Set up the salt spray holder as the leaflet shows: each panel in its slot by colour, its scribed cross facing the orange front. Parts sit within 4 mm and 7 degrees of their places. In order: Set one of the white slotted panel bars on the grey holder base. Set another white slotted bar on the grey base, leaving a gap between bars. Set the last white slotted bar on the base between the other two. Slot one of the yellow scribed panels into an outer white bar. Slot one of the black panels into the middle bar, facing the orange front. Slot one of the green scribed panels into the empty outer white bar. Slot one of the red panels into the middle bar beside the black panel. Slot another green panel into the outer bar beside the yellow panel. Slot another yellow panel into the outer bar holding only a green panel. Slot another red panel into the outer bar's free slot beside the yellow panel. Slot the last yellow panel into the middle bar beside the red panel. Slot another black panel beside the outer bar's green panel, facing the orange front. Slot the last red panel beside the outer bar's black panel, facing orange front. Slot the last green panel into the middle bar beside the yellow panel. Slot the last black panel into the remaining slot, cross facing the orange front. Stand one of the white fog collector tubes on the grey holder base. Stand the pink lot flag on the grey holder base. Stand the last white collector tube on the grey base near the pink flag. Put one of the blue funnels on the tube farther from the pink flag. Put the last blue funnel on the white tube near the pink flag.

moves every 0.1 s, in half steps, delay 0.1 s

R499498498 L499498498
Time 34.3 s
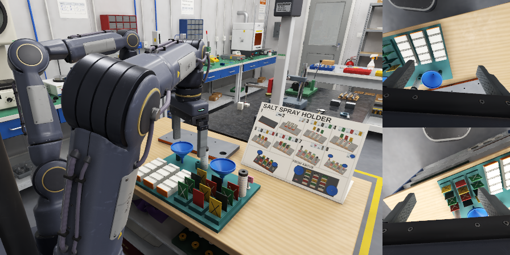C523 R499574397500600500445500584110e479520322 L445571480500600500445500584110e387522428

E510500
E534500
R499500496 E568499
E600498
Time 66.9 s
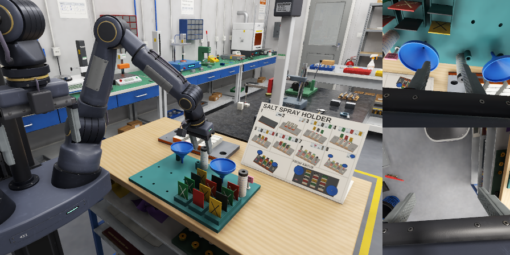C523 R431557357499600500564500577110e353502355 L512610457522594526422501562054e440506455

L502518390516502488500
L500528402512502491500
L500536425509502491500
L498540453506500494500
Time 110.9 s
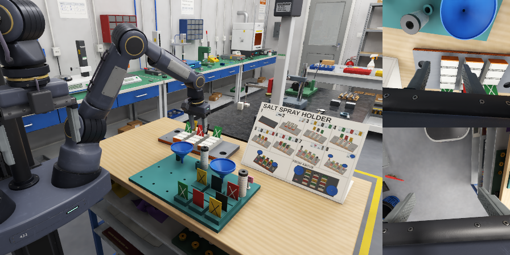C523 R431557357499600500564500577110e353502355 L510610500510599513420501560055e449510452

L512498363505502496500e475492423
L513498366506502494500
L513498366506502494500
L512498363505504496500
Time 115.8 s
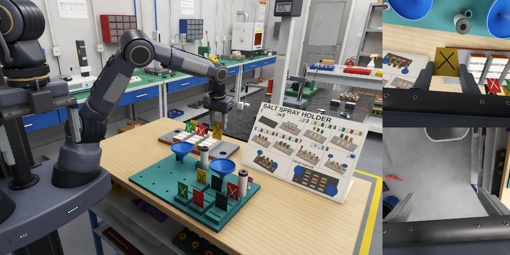C523 R431557357500600500564500577110e353502355 L530599498508599510420500560044e464521453

L510502633494498503500e556566582
L509510632494498503500
L504518623495498504500
L501532616494496506500
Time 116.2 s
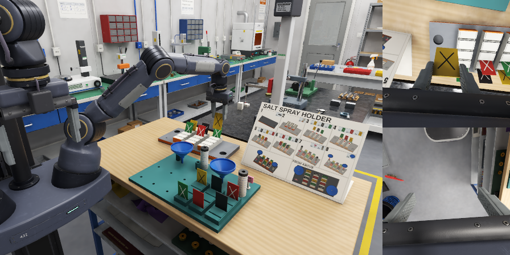C523 R431557357500600500564500577110e353502355 L533600522505600505419501559044e473532466

L499548604494496503500
L493570576495498502500
L486580547497500501500
L487570516499500502500
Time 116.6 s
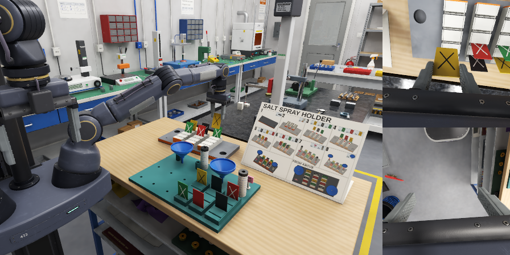C523 R431556358500600500564500577110e353502355 L533611543501600500418500557044e477551487

L488552498
L491528495
L495508497
hold
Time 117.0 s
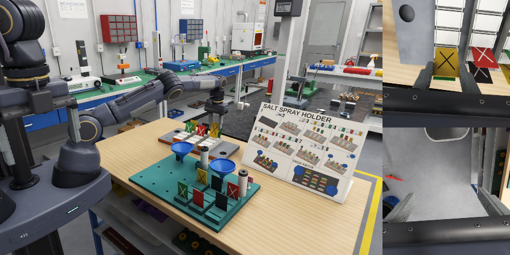C523 R431557357500600500564500577110e353502355 L531623545500600500418500557044e479554488

hold
L495502497501500498500
L495508493504500497500
L493514492
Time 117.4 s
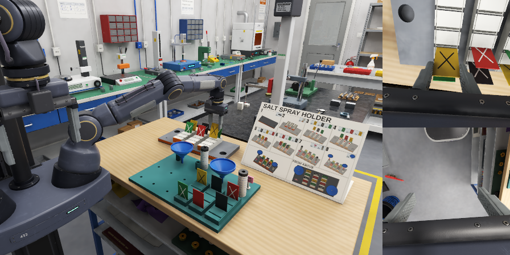C523 R431557357499600500564500577110e353502355 L531624545501600500418500558044e479553486

L493518492
L490520493
L493518492
L494510494
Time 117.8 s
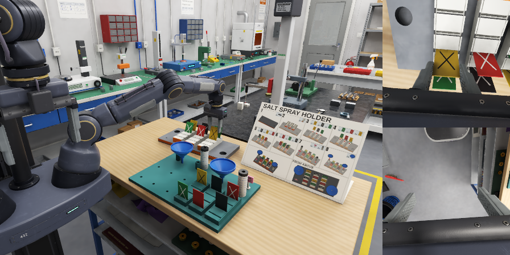C523 R431557357499600500564500577110e353502355 L530628543501600502418500557044e479552484

hold
hold
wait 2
L498496499500500500511
hold
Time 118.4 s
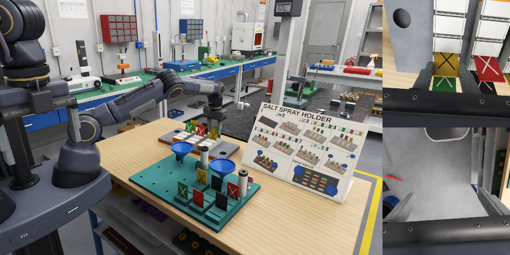C523 R431557357500600500564500577110e353502355 L530629543501600502418500558044e480552483

hold
L496498500
hold
hold
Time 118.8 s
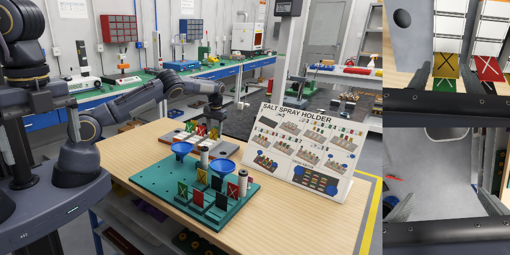C523 R431557357500600500564500577110e353502355 L530629543501600502418500558055e480552483

L497494501
L502472508
L509446509
L514426483501500498500
L515424447502502496500e496452452
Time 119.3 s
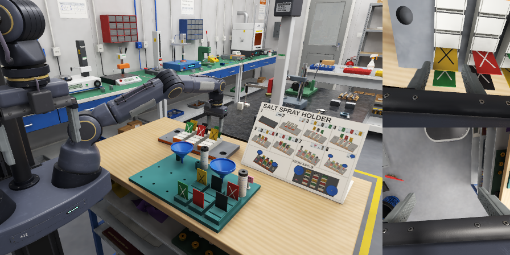C523 R431557357499600500564500577110e353502355 L531622544501600502418500558055e478550484

L514438407505502496500
L509460382507502495500
L505480369507502495500
L502488365507502495500
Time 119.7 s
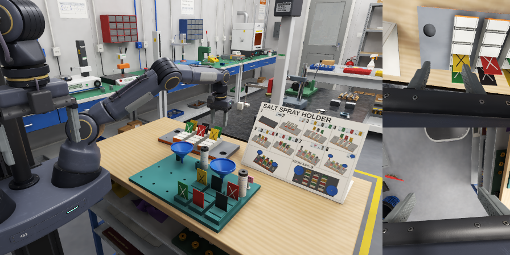C523 R431557357499600500564500577110e353502355 L535611523505600506419500559055e475534465

L502494365505502496500
L500496368505504496500
L501496367506504497500e467470418
L501496367506502497500e469480418
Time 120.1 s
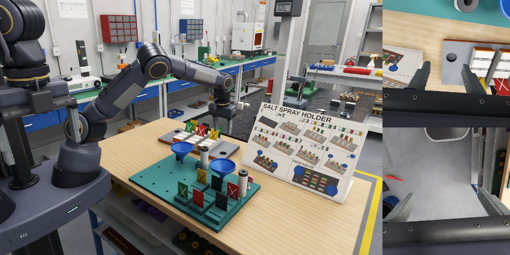C523 R431557357499600500564500577110e353502355 L535610495509599510420501560055e468524447

L502498365506502497500e470486420
L501500371505502496500e470490425
L501502371506502494500
L500504373505502496500
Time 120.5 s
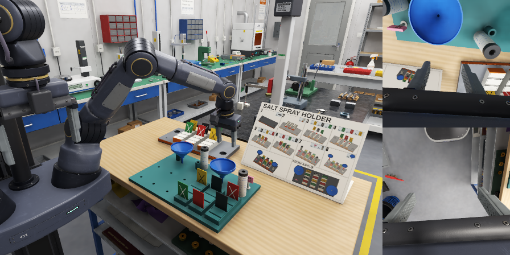C523 R431557357499600500564500577110e353502355 L536610471511598514421500561055e463522435

L500508377506502497500
L500514382506502497500
L501524392505502496500
L501532410504502497500
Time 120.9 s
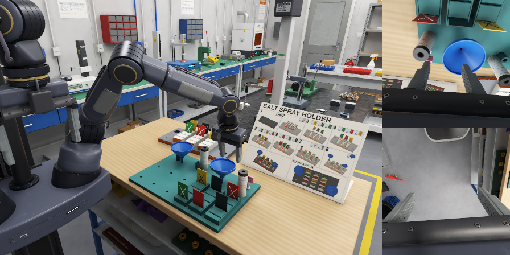C523 R431557357499600500564500577110e353502355 L537612445514597518422500562055e458524419

L501540435502502496500
L500538466
L498524487500500500500
hold
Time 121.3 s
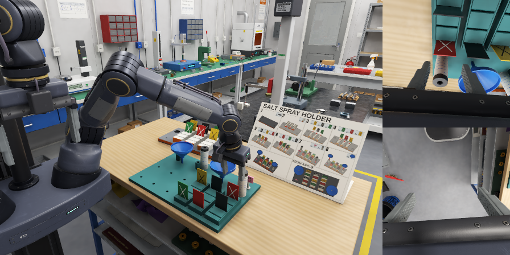C523 R431557357500600500564500577110e353502355 L538621430517597520422500563055e458530410

hold
hold
L497516501
L497534501
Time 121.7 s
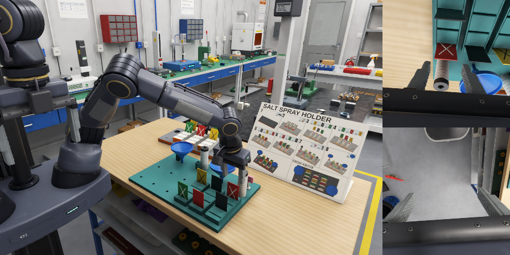C523 R431557357500600500564500577110e353502355 L538621430516597520422500563055e458531410

L497542501
L499536502
L497526501
L497514501500500500460
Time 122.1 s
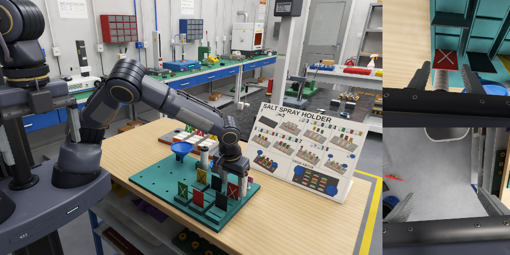C523 R431557357500600500564500577110e353502355 L538630430516597520423500563055e461534409

L497506501500500500460
L499500502501500498460
hold
L497498501
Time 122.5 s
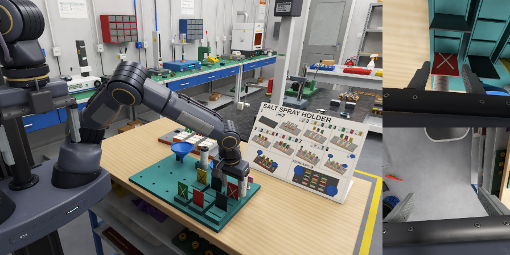C523 R431557357500600500564500577110e353502355 L538631430517596521423500563047e461535409

L497498501500500500490
L497496501499500502490
L497478501499500502490
L497456501
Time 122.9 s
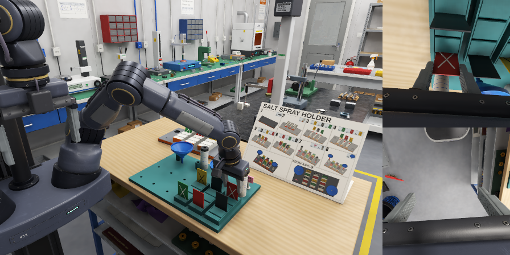C523 R431557357500600500564500577110e353502355 L538631430516597520423500563044e461534409

L496430503e479474505
L495412509e475466512
L496396528497500501500e475456530
L495392552496498503500
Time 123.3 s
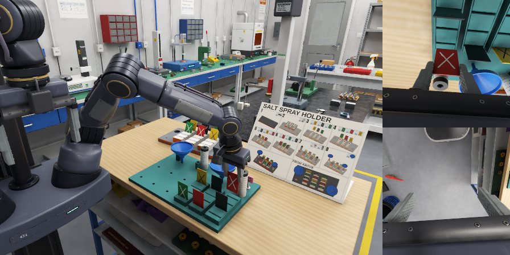C523 R431556357500600500564500577110e353502355 L537618431516597520423500563044e457529411

L494410583494498503500
L492438607493498505500
L490470624492498507500
L490488629492498507500
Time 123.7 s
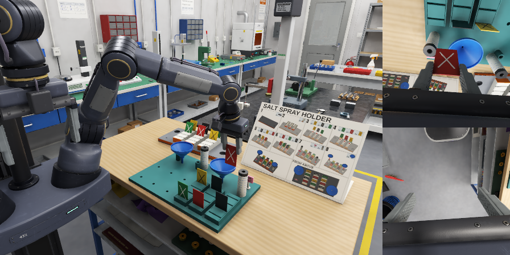C523 R431557357500600500564500577110e353502355 L536600450513598515422500562044e456519427

L491498627492498507500
L492498625492498507500
L490498629493496505500
L490496629491496504500
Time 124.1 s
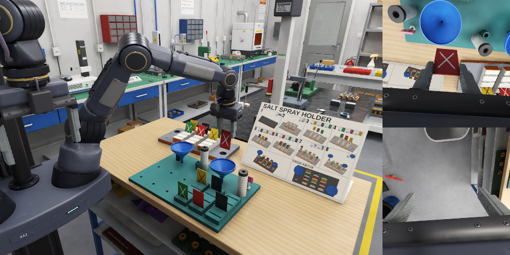C523 R431557357500600500564500577110e353502355 L535599477507599509421500561044e462520443

L489496626491498504500e540532569
L490496629492498507500e543542571
L489498630492498507500e546552579
L489500630492498507500
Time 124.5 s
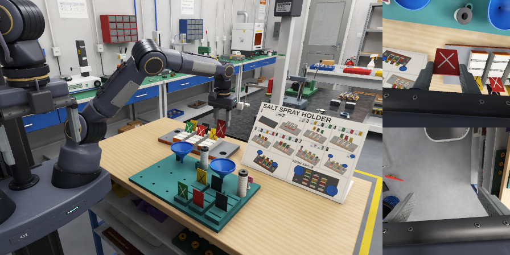C523 R431556357500600500564500577110e353502355 L533599504503600503420500560044e471528458

L488502628493498505500
L487508625493496505500
L482532606493496505500
L476560587493498505500
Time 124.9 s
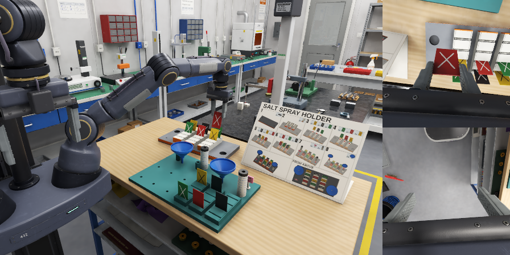C523 R431557357500600500564500577110e353502355 L532601530498600497418500558044e477543479

L475580550
L477584517497500501500
L480572494
L485552490
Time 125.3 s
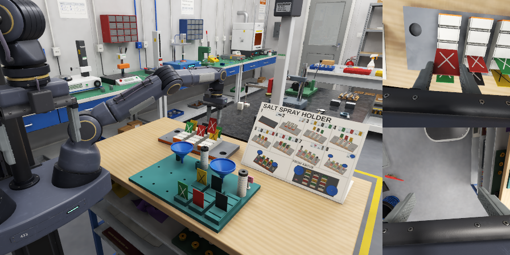C523 R431557357500600500564500577110e353502355 L527617539496600493418501558044e478549484

L490524493
hold
L497498501
hold
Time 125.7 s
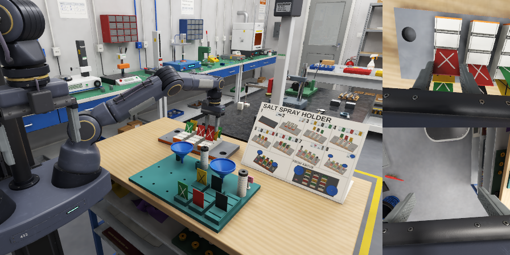C523 R431557357500600500564500577110e353502355 L526623537496600493418500558044e479549483

hold
L497502496
L498510495
L495516493
